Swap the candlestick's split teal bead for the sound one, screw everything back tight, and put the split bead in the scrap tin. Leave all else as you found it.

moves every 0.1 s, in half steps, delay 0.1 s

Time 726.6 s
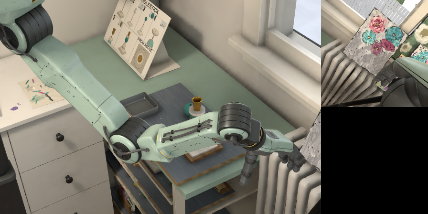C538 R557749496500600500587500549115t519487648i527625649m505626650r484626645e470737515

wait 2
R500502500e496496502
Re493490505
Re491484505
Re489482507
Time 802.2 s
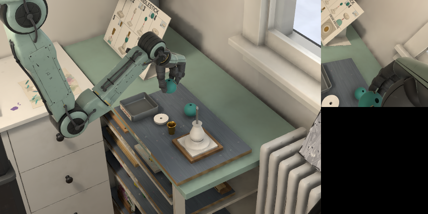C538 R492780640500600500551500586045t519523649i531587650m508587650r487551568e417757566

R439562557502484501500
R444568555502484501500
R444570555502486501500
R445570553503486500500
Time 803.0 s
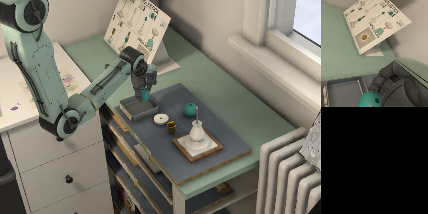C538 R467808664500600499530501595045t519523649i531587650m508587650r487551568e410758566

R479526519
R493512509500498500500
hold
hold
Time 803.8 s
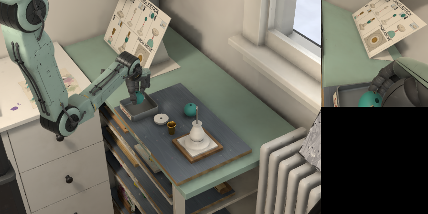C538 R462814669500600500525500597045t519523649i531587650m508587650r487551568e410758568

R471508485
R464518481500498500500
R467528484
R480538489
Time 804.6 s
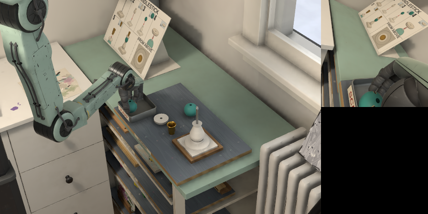C538 R454822665500600500524500597045t519522648i531586650m508587650r487551568e407758563

hold
hold
Rt501507499i500497499m500496499
R498524499504502498500t500501500i500501500m500501500
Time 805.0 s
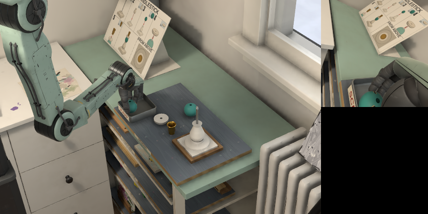C538 R454822665499600499524502597045t519522648i531586650m508587650r487551568e407758563

R498524499504504498500t500499500
R498522496i500501500m500501500
R498522496504502498500i500501500m500501500
R498516496504504498500t500499501i500501500m500501500
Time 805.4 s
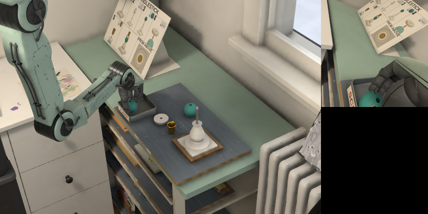C538 R454822666499600499526502596048t519521648i531588650m508588650r487551568e407759563

R498500496t501495501i500505500m500505500r500500501
R500476497t501493501i500507500m500506500r500498506
R504440501t501492501r500499506
R514420498503504500500t500499500r500499507
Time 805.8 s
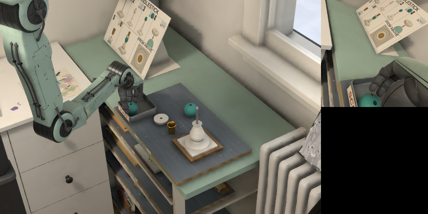C538 R454820665500600499528501596056t519517648i531592650m508593650r487550570e406759562

R545442495500512500500t500502500r500499506
R579474494500518500500r500499505
R598500496500522500500t500502500
R601512496500524500500
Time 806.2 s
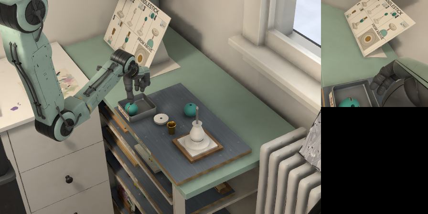C538 R461809664500600500534500594060t520516649i531595650m508595650r487548577e408758564

R599514495498524499500r500500501
R599512492498524499500
R599512492498524499500
R597514493500524497500
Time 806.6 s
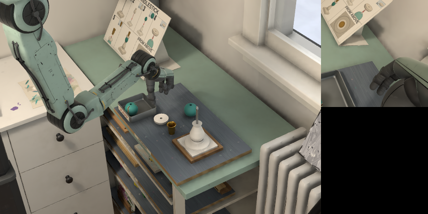C538 R486811663499600500552500586058t520517649i531595650m508595650r487548580e417757572

R596514495500522497500
R591514496501520498500
R571510495501516498500
R547506496500512497500
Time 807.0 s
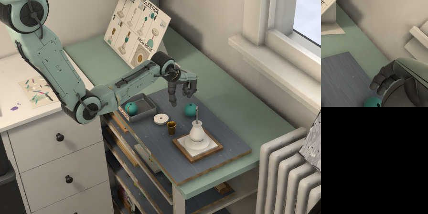C538 R507814662499600500565500576058t520517649i531595650m508595650r487548580e427753578

R524502499500508497500
hold
R500500500
hold
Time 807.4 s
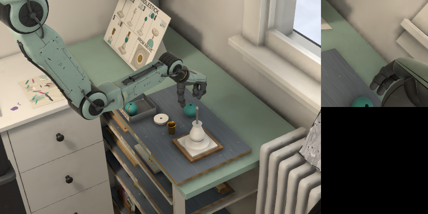C538 R513815662500600500570500572058t520517649i531595650m508595650r487548580e431752581

hold
R500514500t500497500i500503500m500504500
R502530501t500495500i500505500m500505500
R502540501
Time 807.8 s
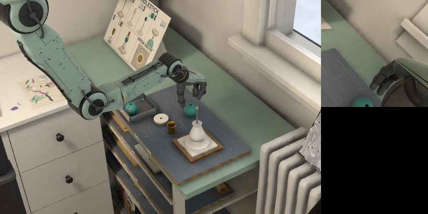C538 R513816662500600500570500572059t520517649i531596650m508596650r487548580e431752581

R502540501
R502538501
R502530501
R500516500
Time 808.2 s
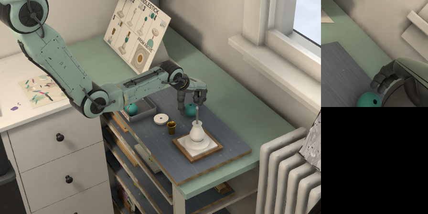C538 R514824662500600500570500572068t520513649i531600650m508600650r487548580e432751582

R500504500
hold
hold
Rt500505500i500497500m500496500
Rt500508500i500493500m500493500
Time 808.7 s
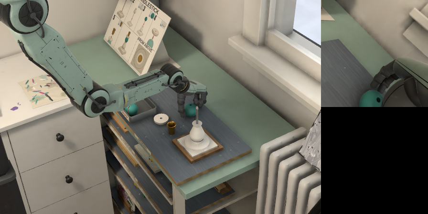C538 R514827662500600500570500572068t520513649i531600650m508600650r487548580e433751582

Rt500511500i500490500m500490500
Rt500511500i500489500m500489500
Rt500509500i500494500m500495500
Rt500497500i500498500m500500499
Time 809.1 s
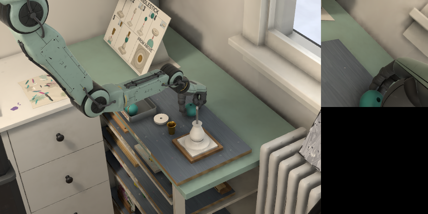C538 R514827662500600500570500572051t520521649i531591650m508591650r487548580e433751582

Rt500502499i499498499m500498499r500500499
Rt501508498i499496499m500495498r500500497
Rt501514498i499495499m500494499r500500496
Rt501512498i500495499
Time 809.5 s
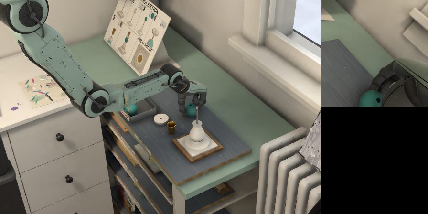C538 R514827662500600500570500572047t520522648i531588650m508589649r487548579e433751582

R500488500t501512498i500493499m500493499r500500497
R500466500r500500497
R501440496r500500497
R501418486i499494499r500501497
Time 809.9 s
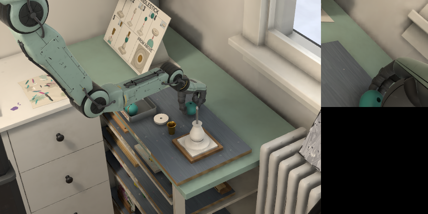C538 R514825662500600500570500572045t520523648i531588650m508588650r487548575e432751582

R503406474499502502500r500501497
R503406464499504502500
R505406455r500501497
R503408451499504502500
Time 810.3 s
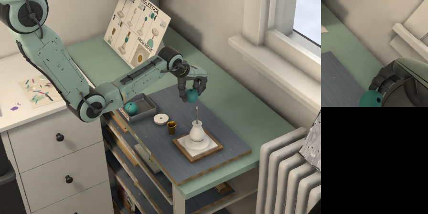C538 R514804657501600501571499571045t520523648i531587650m508588650r487549571e429753578

R504410447499504502500
R506414441499504502500r500502499
R506430428499504502500
R506452413499504502500
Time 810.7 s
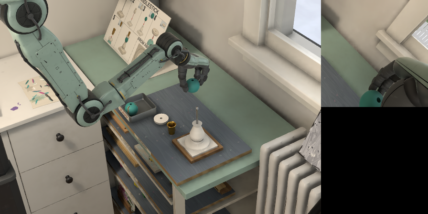C538 R515785645501600501573499569045t520523648i531587650m508588650r487551568e429754574

R508476404499504502500
R507494401499504502500
R507504411
R506506435
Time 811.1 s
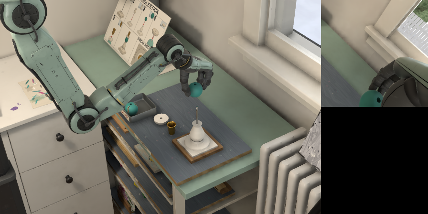C538 R517778625501600501575499566045t520523648i531587650m508588650r487552568e426756567

R503504461
R502502484497502500500
hold
R500500500
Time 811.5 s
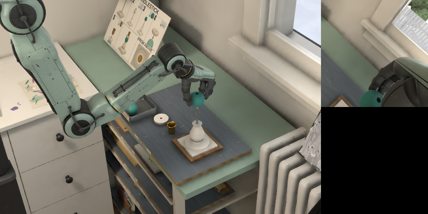C538 R518779615500600500575499566045t520523648i531587650m508588650r487552568e424756564

hold
hold
R501508498
R501514498
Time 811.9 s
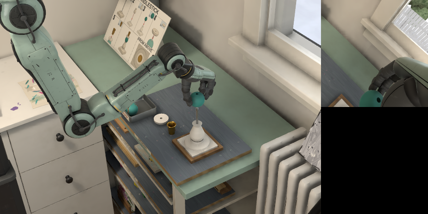C538 R518779615500600500576500565045t520523648i531587650m508588650r487552568e424756564

R500516500
R500516500
R498524499
R498534499
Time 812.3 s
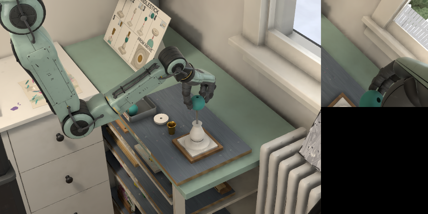C538 R518783615500600500576500566045t520523648i531587650m508588650r487552568e423756564

R500542500
R500546500
R500548500
R500548500
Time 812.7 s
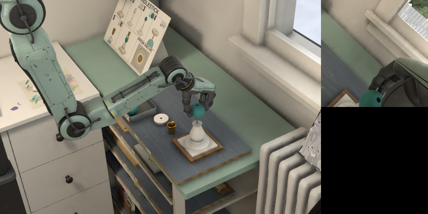C538 R518793615500600500576500565045t520523648i531587650m508588650r487552568e421757563

R500538500
R500524500
R500510500
hold
